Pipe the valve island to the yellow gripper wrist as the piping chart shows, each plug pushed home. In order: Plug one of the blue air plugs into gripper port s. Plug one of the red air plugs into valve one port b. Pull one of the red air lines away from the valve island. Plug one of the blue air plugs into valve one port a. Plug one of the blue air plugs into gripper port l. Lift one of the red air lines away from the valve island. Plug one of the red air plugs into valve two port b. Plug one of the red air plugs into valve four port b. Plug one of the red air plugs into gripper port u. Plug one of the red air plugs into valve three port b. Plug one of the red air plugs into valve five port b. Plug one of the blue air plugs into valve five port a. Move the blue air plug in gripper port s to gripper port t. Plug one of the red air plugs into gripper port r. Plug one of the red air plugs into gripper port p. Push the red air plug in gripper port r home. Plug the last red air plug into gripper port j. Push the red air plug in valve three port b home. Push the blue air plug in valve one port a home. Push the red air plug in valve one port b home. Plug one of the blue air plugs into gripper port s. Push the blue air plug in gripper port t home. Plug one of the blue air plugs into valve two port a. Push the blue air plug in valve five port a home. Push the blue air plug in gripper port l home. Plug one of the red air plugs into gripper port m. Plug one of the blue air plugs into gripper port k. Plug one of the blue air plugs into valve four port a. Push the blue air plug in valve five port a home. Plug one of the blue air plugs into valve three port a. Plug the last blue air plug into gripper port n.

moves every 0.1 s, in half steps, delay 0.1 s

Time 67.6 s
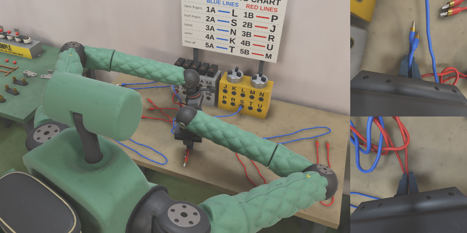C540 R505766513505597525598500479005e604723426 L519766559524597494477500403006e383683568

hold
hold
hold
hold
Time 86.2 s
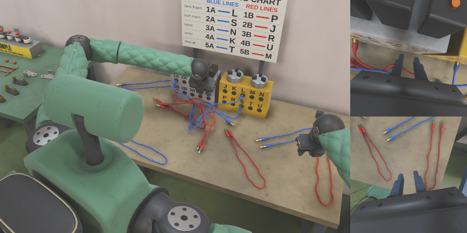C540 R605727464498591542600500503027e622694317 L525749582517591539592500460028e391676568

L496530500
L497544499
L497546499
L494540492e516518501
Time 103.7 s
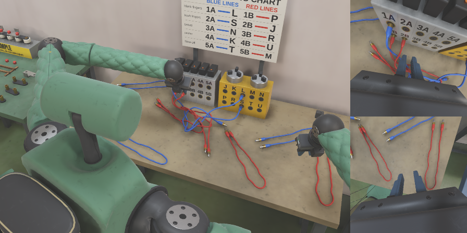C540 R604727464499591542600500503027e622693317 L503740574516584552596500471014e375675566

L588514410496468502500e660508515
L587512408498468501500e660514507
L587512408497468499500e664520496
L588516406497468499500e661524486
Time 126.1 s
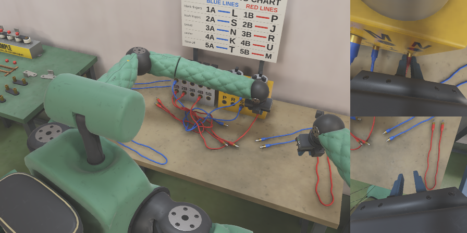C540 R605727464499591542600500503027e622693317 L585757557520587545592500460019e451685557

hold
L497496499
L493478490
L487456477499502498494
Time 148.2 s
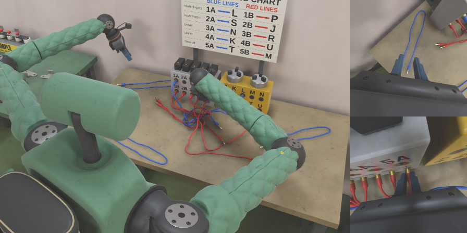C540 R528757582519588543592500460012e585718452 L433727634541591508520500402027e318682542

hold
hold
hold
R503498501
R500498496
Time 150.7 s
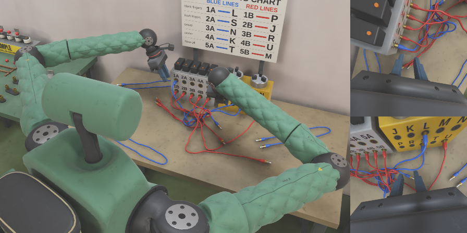C540 R547733540513588545596500472027e612707418 L488735587534593486462500408027e345680558

R581492389498486501500 L607514403502534504500e614504539
R582488388496488502500 L610510404502534504500e616504536
R582486388496488502500 L609510402501534502500e621502532
R581490389497486499500 L605514404501534502500e623506526
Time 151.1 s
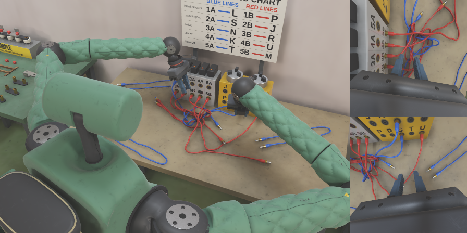C540 R562732520509589545598500480027e623706390 L509738569529594480442500418027e367679565

R580490392497488499500 L603512405503534501500e629508521
R581490389498488501500 L606512406503534501500e634514517
R582488388496488502500 L603510409503532501500e633514510
R581486391498486501500 L593516416501528502500e628514504
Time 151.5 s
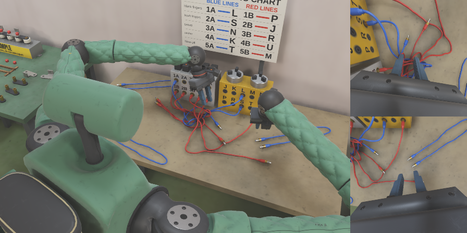C540 R580730497505590544599500489027e627703359 L531741550522594475424500435027e392680568

R578490393498486501500 L570536436501522502500e599524500
R580488392497488499500 L545554459500514500500e572530497
R569488401497490499500 L517562483502506499500
R562488411497490499500 L502558495
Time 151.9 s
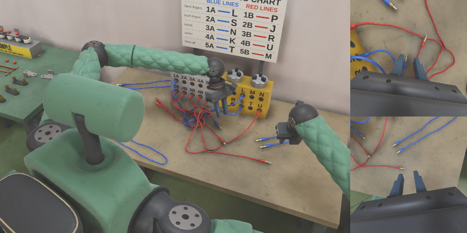C540 R596728475501590543600500498027e625699331 L542751541518595473417500444027e406685568

R549488431498492501500 L496536502
R532494454498494501500 L496514502
R516496477 L498502501
hold
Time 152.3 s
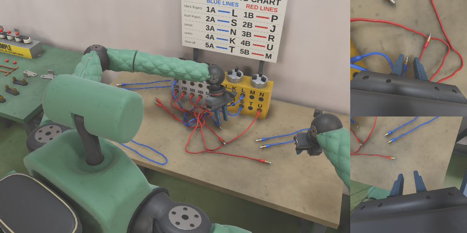C540 R604727464498590543600500503027e622696317 L542756541518595474417500444027e407687568

hold
hold
hold
hold
R496496500 L496496500
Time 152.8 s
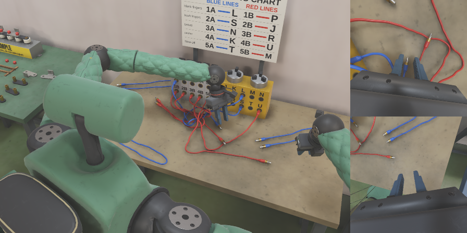C540 R604727464499590543600500503027e622696317 L542756541518595474417500444027e407687568

R494496501 L492496502
hold
L496498502
hold
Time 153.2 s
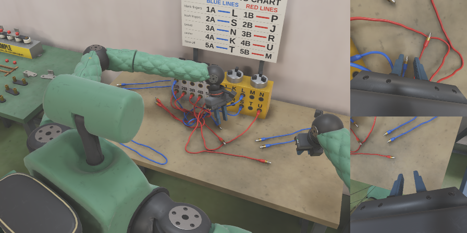C540 R604727465499591543600500503027e622696318 L541756541518595474417500444027e406687568

hold
L486498518497502499507
L474502534495504498500e478510501
Re503498512 L470506540494502496500
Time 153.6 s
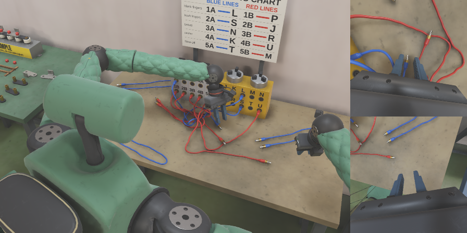C540 R604727465499590543600500503027e622697318 L539757545518594472417500445034e403688568

L476508533496502497500
L487518515499502498500
L497528499
L502526495
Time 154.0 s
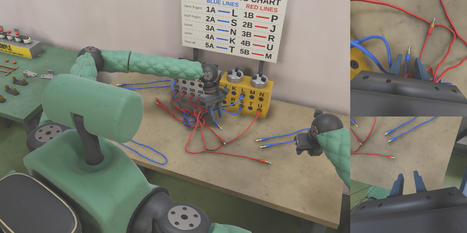C540 R604727464499591542600500503027e622696317 L537761549519593470416500446034e401690568

R498496501 L498518496
L497514499
L497514499
L497514499
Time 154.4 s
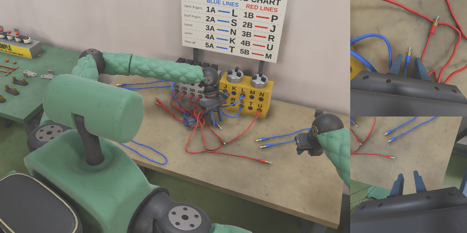C540 R604727465499591543600500503027e622696318 L537765548519594470416500446034e401693568

L497512499
L497508499
L497504499
hold
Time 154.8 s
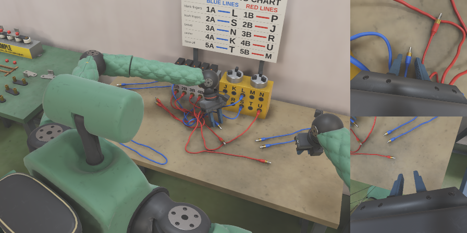C540 R604727465499591543600500503027e622696318 L537767548519594470416500446034e401694568

L497500499500500500466
hold
hold
L498496501
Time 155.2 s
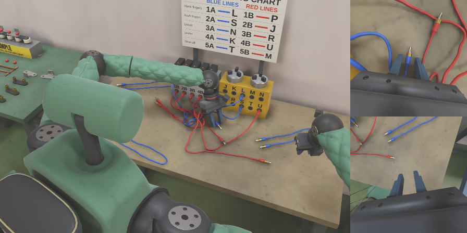C540 R604727465499591543600500503027e622696318 L537767548519594470416500446014e401694568

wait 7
L498498501
hold
L497498499
L497498499
L499496498
L506482490497500499500
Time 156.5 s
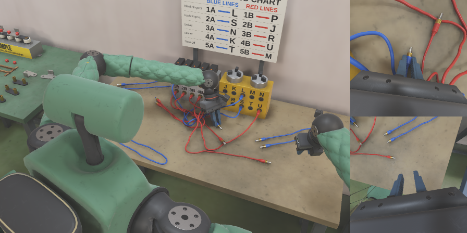C540 R604727465499591543600500503027e622696318 L537767548519594470416500446013e401694568

L514468482496498497500
L526466475493492494500e522500499
L535474470487486491500e523512498
L541480465483482488500e519518498
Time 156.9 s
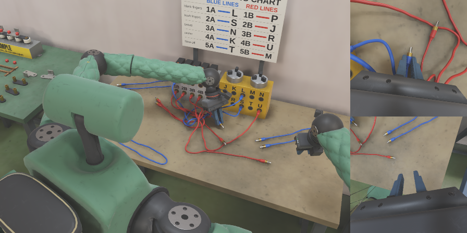C540 R604727465499591543600500503027e622695318 L541762545523592468418500443013e403693568

L543484464482482486500
L540482468484484485500
L535484470487486486500
L521490479
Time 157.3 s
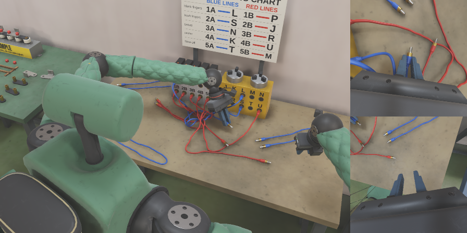C540 R604727465499591542600500503027e622695318 L549759539536585462427500432013e404696568

L511494486496498495500
hold
hold
L496488500499486498500
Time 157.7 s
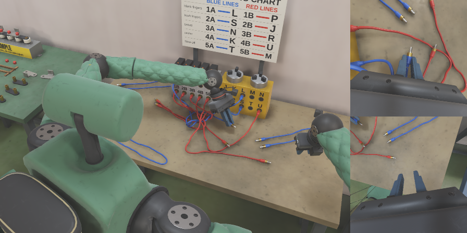C540 R604727465499591542600500503027e622695317 L551759538537584461427500431013e405697568

L488480508499470498500
L477470517499452498500e460470503
L470464525500442500500e451460503
L464460532500436500500
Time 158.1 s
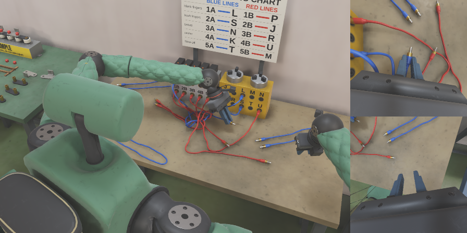C540 R604727465499590543600500503027e622696317 L548755541546584471447500415013e396691568

L461462534500434500500
L462466536500434500500
L464468537501434502500
L471474536501436502500e493478499
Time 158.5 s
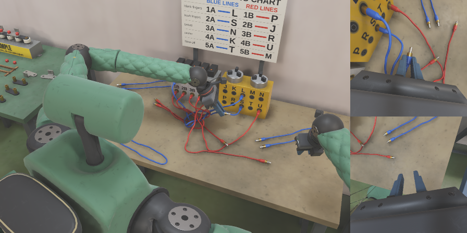C540 R604727464499590543600500503027e622696317 L541748548554584495491500400013e386684568

L473476537501436502500e500482500
L474480534501436502500e507490501
L472480535500434500500e512494501
L472480535500434500500e521496501
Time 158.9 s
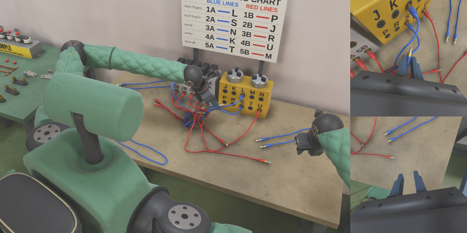C540 R604727465499591542600500503027e622695318 L535743557549584523543500410013e384681568

L471480533501436502500e529492502
L471482533501436502500e534490502
L471484538501438502500
L474492548500446500500
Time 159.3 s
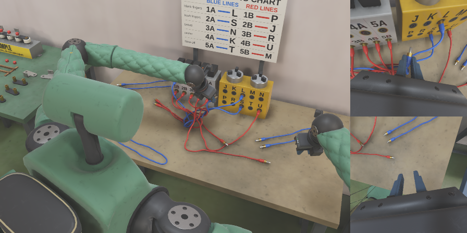C540 R604727465499591542600500503027e622696318 L530740563535584541575500434013e388679568

L478502552500460500500
L482508551500470500500
L486508542501480502500
L492504526501490502500
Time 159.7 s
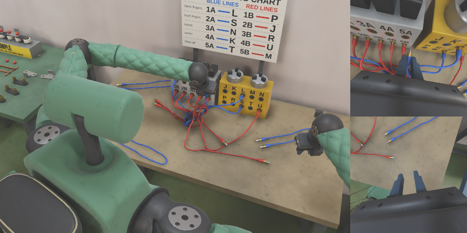C540 R604727465499591542600500503027e622696318 L527741574523584549591500458013e390680568

hold
hold
hold
L494496505498500501500
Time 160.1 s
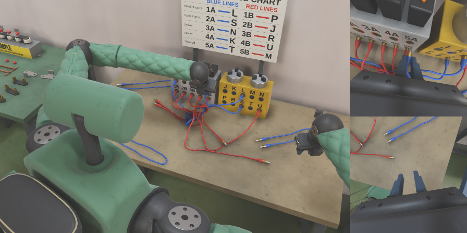C540 R604727465499590543600500503027e622696318 L526742576521584549592501460013e390680568

L491496509
L493496508497502499500e504498500
Re502506514 L494496505
hold
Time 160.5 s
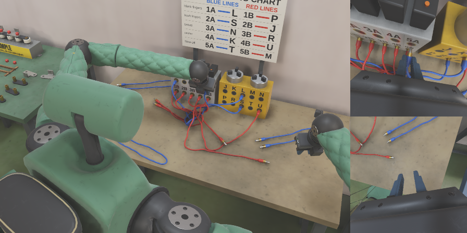C540 R604727465499591542600500503027e622695318 L525742577521585548592500460013e389679568

hold
hold
hold
hold
L499498503
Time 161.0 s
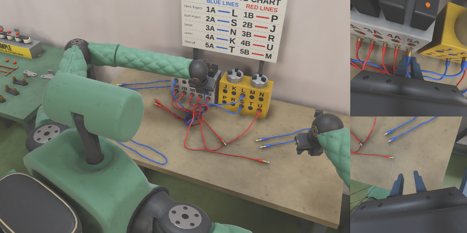C540 R604727465499591542600500503027e622696318 L525742577521585548592500460013e389680568

L501498506499500503500
L502498508
L502496510
L502496510
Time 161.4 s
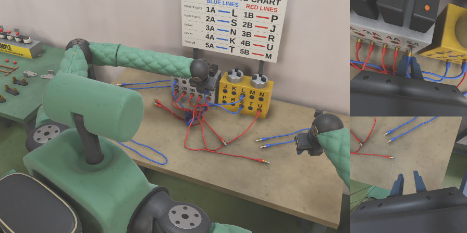C540 R604727465499591543600500503027e622696318 L526742579520586548592500461013e390680568

L500496509
L501496511
L503498512
L503498512
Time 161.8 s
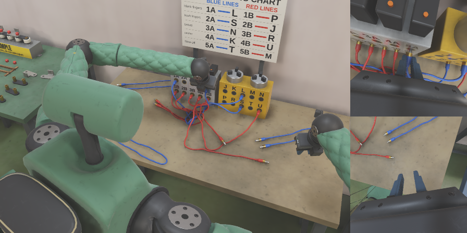C540 R604727465499590543600500503027e622696318 L527742581520586547592500461013e391680568

L502498510
L503498512
L504498514
L505498515
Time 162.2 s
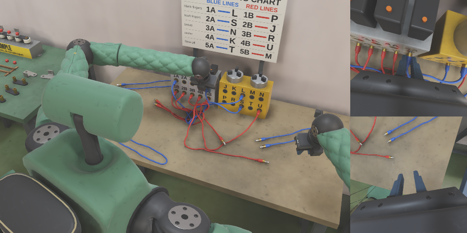C540 R604727465499590543600500503027e622696318 L528742582520586547592501461013e391680568

L505498515
L503498512
hold
hold
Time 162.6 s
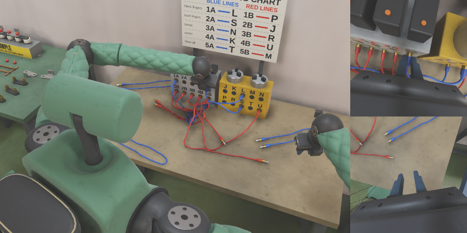C540 R604727465499590543600500503027e622696318 L528742582519586547592501461013e392680568

L500496504
L496496497
hold
L496496497
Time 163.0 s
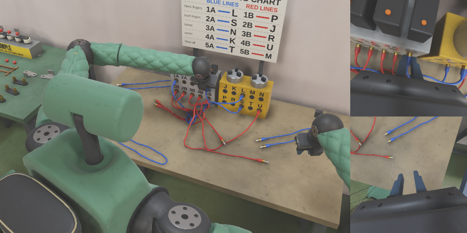C540 R604727465498591542600500503027e622696318 L528742582520586548592500461013e391681568

Le509496500
hold
hold
L496496497499502498515
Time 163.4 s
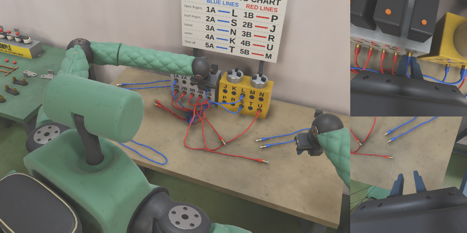C540 R604727465499590543600500503027e622696318 L528742582520585548592500461013e391679568

hold
hold
hold
L496494497
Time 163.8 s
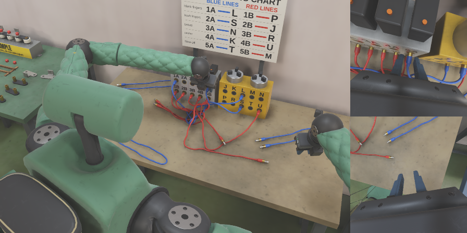C540 R604727465499590543600500503027e622696318 L528742582521585547592500460028e390680568

L492478488
L490460478
L498454463504500498500
L514460454505500497500
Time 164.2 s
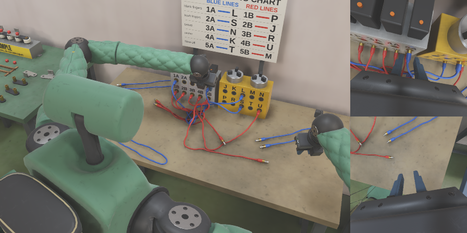C540 R604727465499591542600500503027e622696318 L527735578522585548592499460028e390677568

L543484442510500498500e567494502
L569506435514500496500e593500500
L587520426514500493500e611510496
Re503508512 L589526422516500492500e622520491
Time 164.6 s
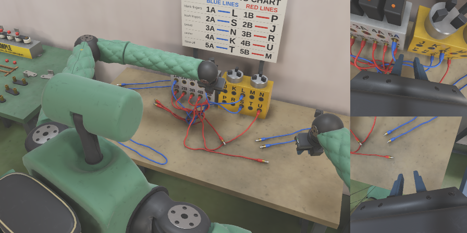C540 R604727465499591542600500503027e622696318 L540736564524580555592500460028e406676568

L586520429516500492500e616518488
Re502496510 L574520441514500493500e605520484
L560532467511502495500e582532486
L546538498e555530490
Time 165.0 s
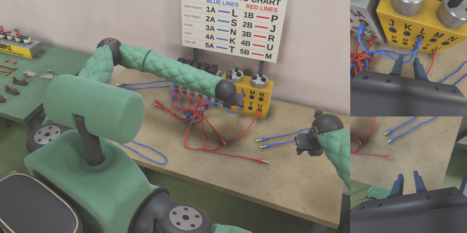C540 R604727465499590543600500503027e622696318 L557741553527573563591500460028e426680565

L528544522e534530493
L516534530501500497500
L508522521
L502508510
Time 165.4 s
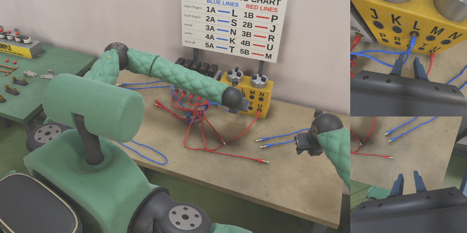C540 R604727465499591543600500503027e622696318 L561749557528572564591500460028e429684565

hold
hold
hold
L503514516
L507526525
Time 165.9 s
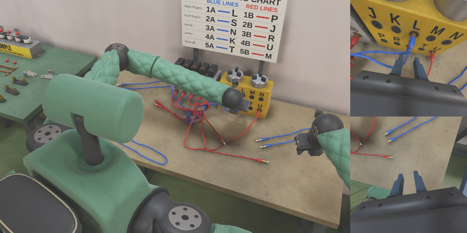C540 R604727465499590543600500503027e622696318 L562749557528572564591500460028e430685565

L507526525
L506518522
L503512516
L502512514e512510497
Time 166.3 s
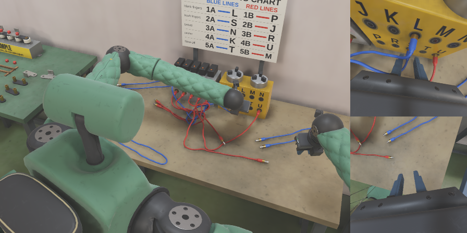C540 R604727465499591542600500503027e622696318 L564754562528572564591500460028e430688564

L502510514e512510497
L502508514e512510497
L501508511
hold
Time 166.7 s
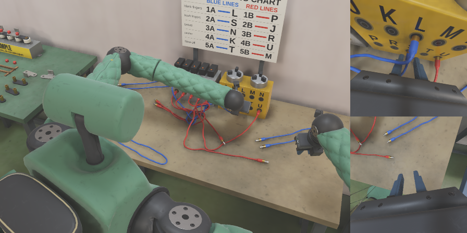C540 R604727465499590543600500503027e622696318 L565757564528572564591500460028e431688564

hold
L496498502498500501473
hold
hold
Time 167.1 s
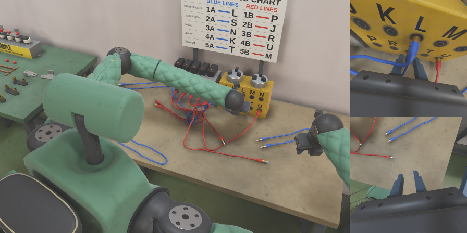C540 R604727465499590543600500503027e622696318 L565758565528572563592500460013e431689564

hold
hold
L498496501500500500500
hold
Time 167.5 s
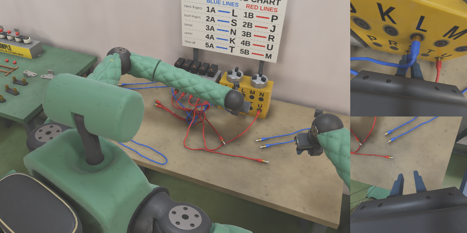C540 R604727465499590543600500503027e622696318 L565758565528572563591500460012e431689564

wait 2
L496496497
L495496494
L491496486
L488496479
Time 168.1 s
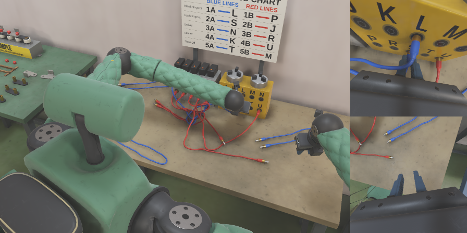C540 R604727465499591542600500503027e622695318 L565758564528572564591500460012e431689564

L485496472
L484496470
L486496476
L490498483e512504497
